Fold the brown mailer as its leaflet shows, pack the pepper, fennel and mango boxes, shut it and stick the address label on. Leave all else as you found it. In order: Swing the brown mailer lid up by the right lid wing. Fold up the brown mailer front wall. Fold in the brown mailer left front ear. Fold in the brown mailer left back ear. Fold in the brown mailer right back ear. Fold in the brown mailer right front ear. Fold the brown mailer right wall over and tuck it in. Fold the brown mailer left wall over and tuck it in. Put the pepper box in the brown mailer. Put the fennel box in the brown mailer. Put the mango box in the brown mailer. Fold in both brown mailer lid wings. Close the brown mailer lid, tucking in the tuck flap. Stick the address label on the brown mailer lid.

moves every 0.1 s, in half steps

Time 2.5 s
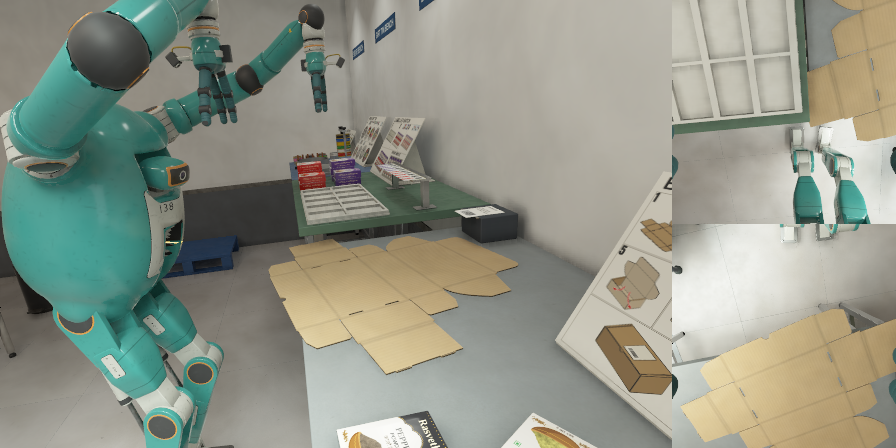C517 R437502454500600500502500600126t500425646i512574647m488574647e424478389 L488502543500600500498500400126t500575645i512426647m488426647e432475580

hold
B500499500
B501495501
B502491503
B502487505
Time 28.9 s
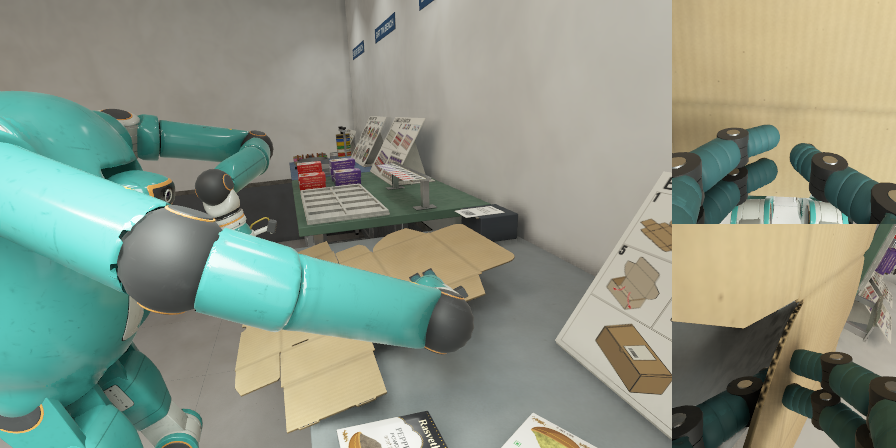C517 R533586404518535592460417539000t500492644i512511646m488505645e459532330 L454591437529596504514500401006t500512645i512489647m488489647e444523508

L587498487504500473500
L588500489504500473500
L588500489502500473500
L584500489502500473500
L574502490503500475500
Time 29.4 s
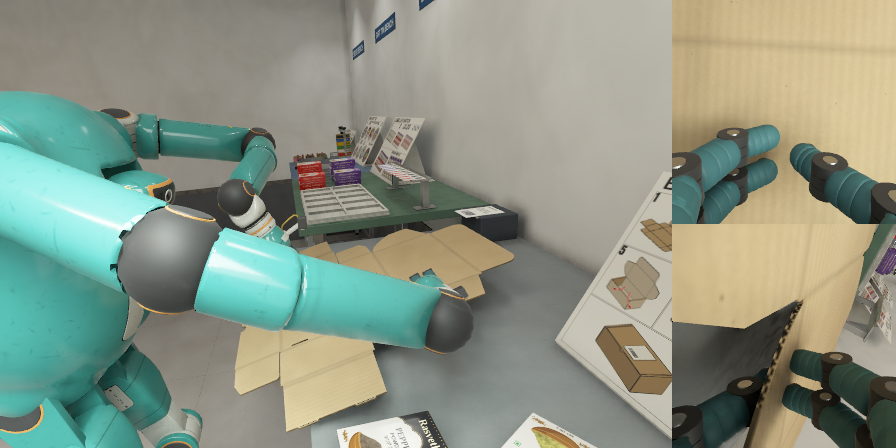C517 R533586404518535592460417539000t500492644i512511646m488505645e459532329 L478591434551585508514500401006t500512645i512489647m488489647e446522502

L549510494502500484500
L525516497501500491500
L508520499
L500524500
L500528500
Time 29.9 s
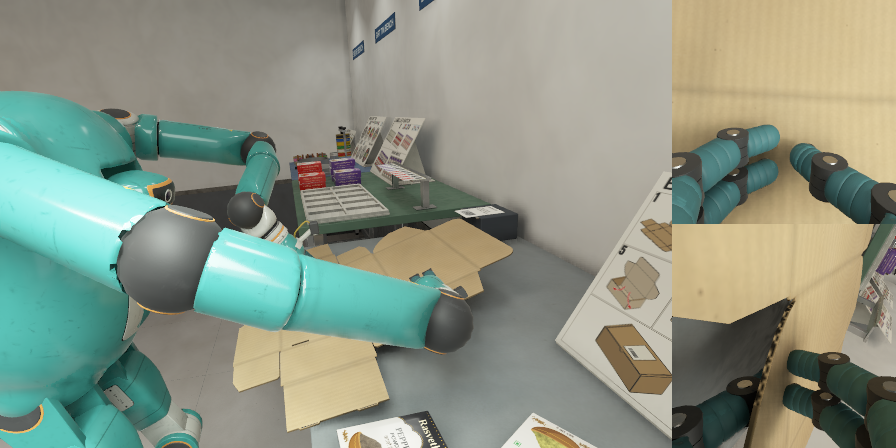C517 R533586404518535592460417539000t500491645i512509645m488505645e459532329 L486594434559580509515501401006t500512645i512489647m488489646e446525500

L497530499
Lm500499501
Rt500517491i500492496 L495518498m500498501
Lm500498502
hold
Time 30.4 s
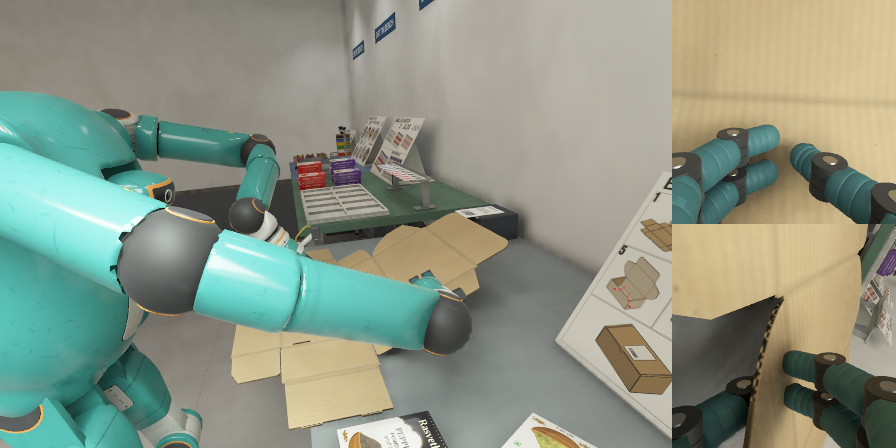C517 R532587404517535592460417539000t500491645i512507645m488506646e459532330 L486596434559580509514501401006t500512645i512489647m488489645e446526499

R504492499
R499486498502498493500 L495516498498500501500
R497480499503496486500 L493516498497500499500m500498503
R495480498504496483500 L493516498499500498500
R493478498504496483500 L493516498499500498500m500498503
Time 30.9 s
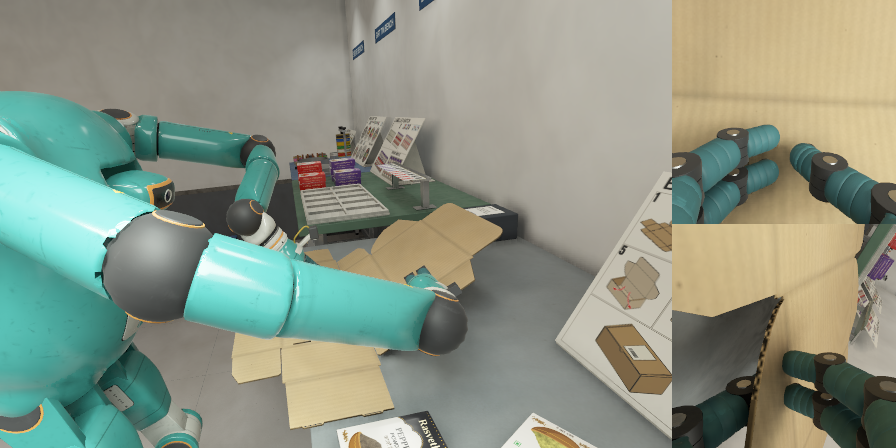C517 R531584404518531593451421536000t500491645i512507645m488506646e458532327 L486596434561578510515501401006t500512645i512489647m488489646e446527499

R488474496505494479500 L495516498499502498500m500497503
R483468496504490473500 L496516500499500498500
R479470495503490469500 L496516500499500498500
R477472496505490468500 L496516500499500498500
R476474494505488470500 L496516500499500498500m500497502
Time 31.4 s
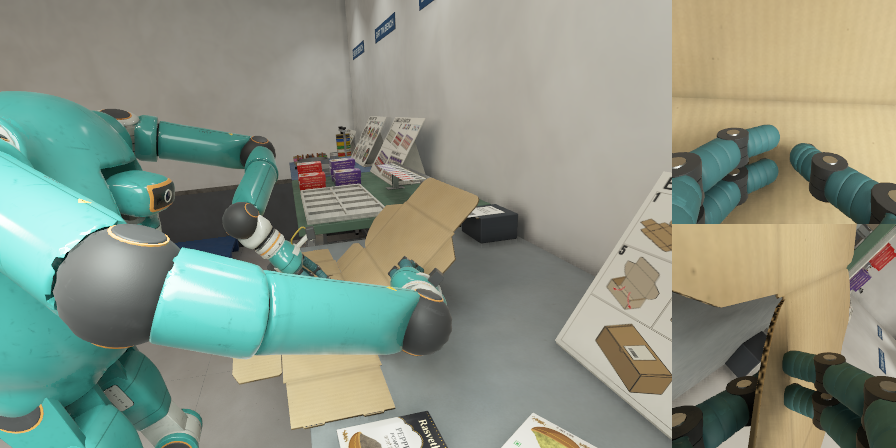C517 R525576403518522596429436528000t500491645i512507644m488506645e453532319 L486596434564576510514501401006t500512645i512489647m488489647e446527499

R474476495504488471500 L496516500499500498500
R473476496503490469500 L496516500499500496500
R471478496503490469500t500518490i500493497e484496476
R469482497501490470500 L496516501499500498500m500496502
R467486498499488470500 L496518501499500498500
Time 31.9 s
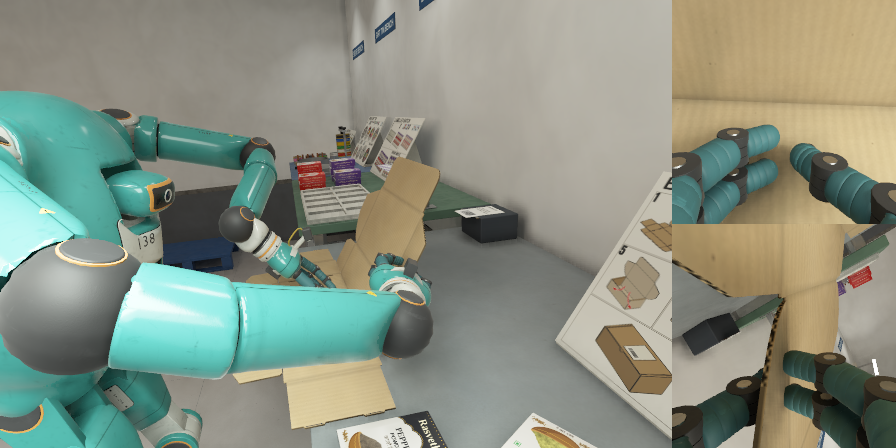C517 R517571401514515598411459519000t500491645i512507645m488505645e448533312 L486596434568573510514501401006t500512645i512489647m488489646e446528498

R464488497499488470500 L496516500499500498500
R464492497499490470500 L496516500499500498500m500496503
R464496497497490471500 L496516500499500496500
R463498498497490471500 L498516501499500496500
R461502498496490469500 L498516501499500498500
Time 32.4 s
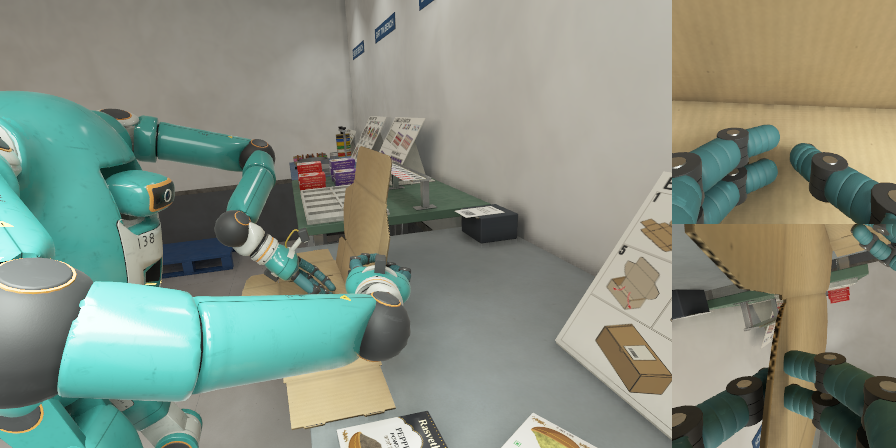C517 R508568400510512599401488511000t500491645i512507645m488505645e443534306 L485596434571570511514500401006t500512645i512489647m488489646e446529497

R463506498495490470500 L498516501499500498500
R463510499493490472500m500489496 L498516501499500498500
R463512499493490472500 L498516501499500498500
R463516499493490472500 L497514503
R463518499493490472500 L493510505
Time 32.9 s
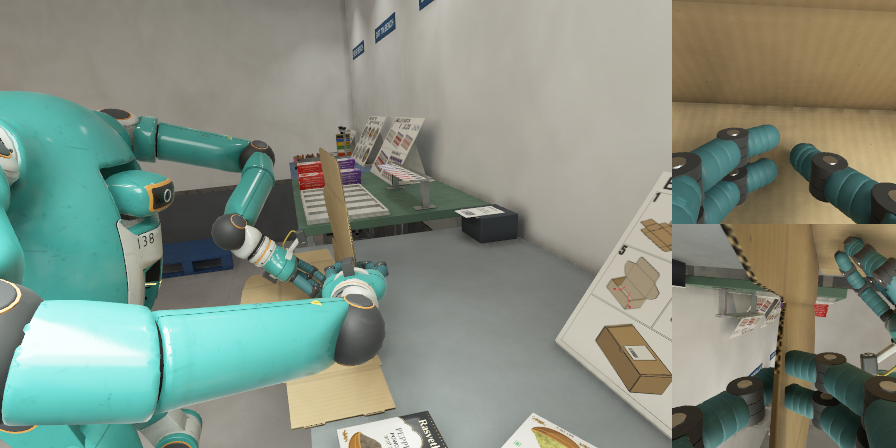C517 R498567398505512599401517503000t500492644i512507645m488505645e438534301 L485596434573568511514500401006t500512645i512489647m488489647e446530497

R475518501497494482500 L485498510
R486518503499496492500 L475484518
R491518504499498496500 L470472527
R493516503497498497500 L468468532499502503500m500501499
R492518501497498499500 L465480553500508506500m500503498e487466559
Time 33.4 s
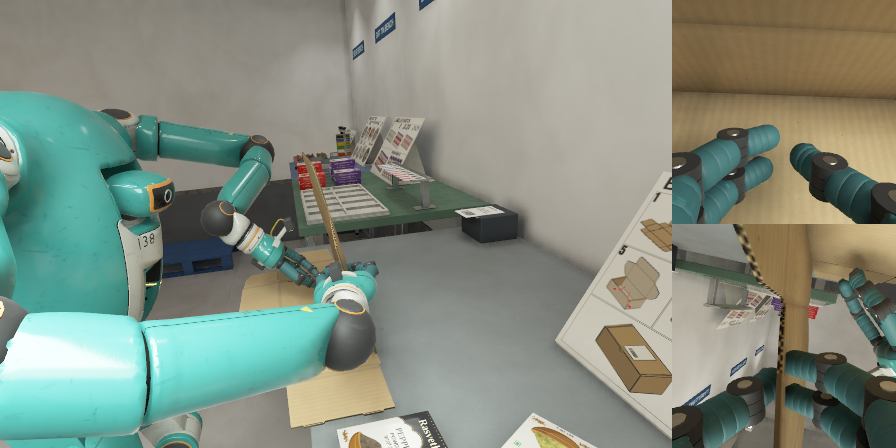C517 R495568398503511599404527500000t500492644i512507645m488506645e435536300 L477590440572569509513500401007t500512645i512489647m488486648e445527503

R492518501499498498500 L465494574500512511500
R493518503499498498500 L464502589499514513500
R493518503499500498500 L462506594499514513500
R494518500497500499500 L465504596500514515500
R494518500497498499500 L468502594500514515500e428440595
